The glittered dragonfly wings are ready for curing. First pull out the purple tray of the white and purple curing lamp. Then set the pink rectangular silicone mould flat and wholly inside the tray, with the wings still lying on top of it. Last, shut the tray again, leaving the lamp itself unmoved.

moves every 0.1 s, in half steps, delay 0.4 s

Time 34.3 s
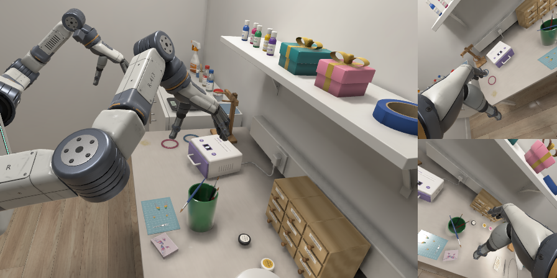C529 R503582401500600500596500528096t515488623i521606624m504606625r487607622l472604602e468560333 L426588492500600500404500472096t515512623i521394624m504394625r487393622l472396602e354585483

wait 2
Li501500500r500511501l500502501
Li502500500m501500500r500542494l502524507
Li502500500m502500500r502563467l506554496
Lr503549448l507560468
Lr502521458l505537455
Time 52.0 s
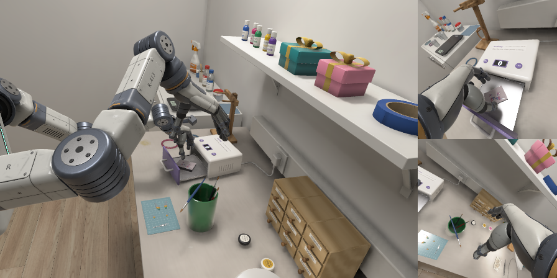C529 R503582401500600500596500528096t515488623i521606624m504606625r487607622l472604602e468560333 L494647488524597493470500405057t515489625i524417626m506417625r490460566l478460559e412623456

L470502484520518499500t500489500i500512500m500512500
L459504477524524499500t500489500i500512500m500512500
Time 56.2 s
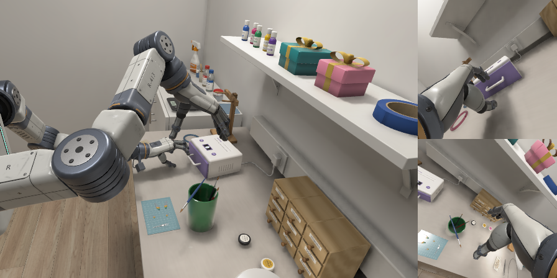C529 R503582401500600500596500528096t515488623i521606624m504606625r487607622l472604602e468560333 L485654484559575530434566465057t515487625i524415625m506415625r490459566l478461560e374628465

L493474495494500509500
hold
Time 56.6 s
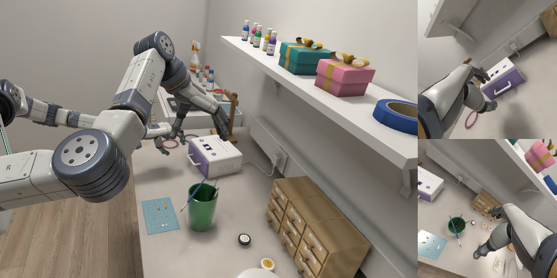C529 R503582401500600500596500528096t515488623i521606624m504606625r487607622l472604602e468561333 L481641482547585525425553461055t515488625i524418625m506418625r490459566l478461560e374614477

hold
hold
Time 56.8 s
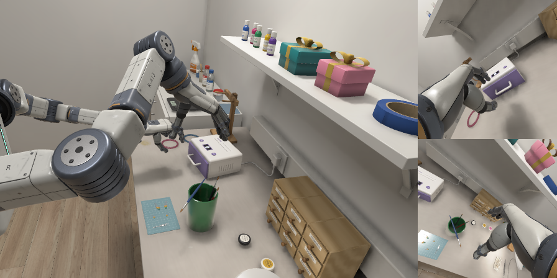C529 R503582401500600500596500528096t515488623i521606624m504606625r487607622l472604602e468560333 L481640482546586524424551460055t515488625i524419625m506418625r490459566l478461560e374613478

hold
hold
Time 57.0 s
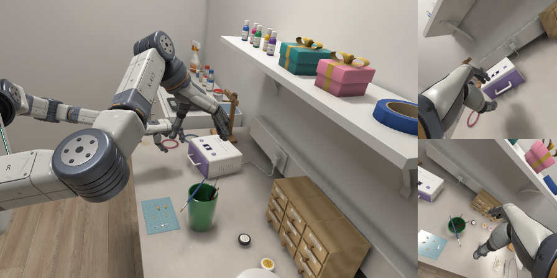C529 R503582401500600500596500528096t515488623i521606624m504606625r487607622l472604602e468560333 L481640482546586524424551460055t515488625i524419625m506418625r490459566l478461560e374613478

hold
hold
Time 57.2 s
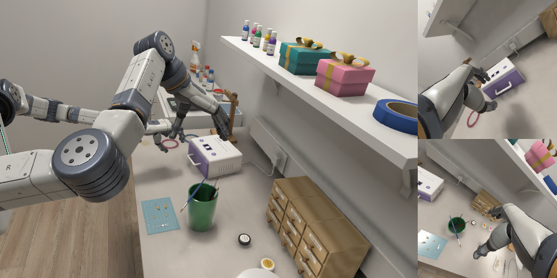C529 R503582401500600500596500528096t515488623i521606624m504606625r487607622l472604602e468560333 L481640482546586524424552460055t515488625i524419625m506418625r490459566l478461560e374613478

hold
hold
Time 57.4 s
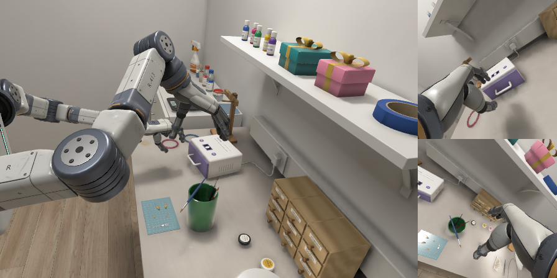C529 R503582401500600500596500528096t515488623i521606624m504606625r487607622l472604602e468560333 L481640482546586524424552460055t515488625i524419625m506418625r490459566l478461560e374613478

hold
hold
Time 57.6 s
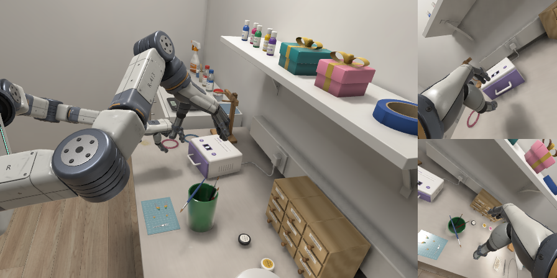C529 R503582401500600500596500528096t515488623i521606624m504606625r487607622l472604602e468560333 L481640482546586524424552460055t515488625i524419625m506418625r490459566l478461560e374613478

done
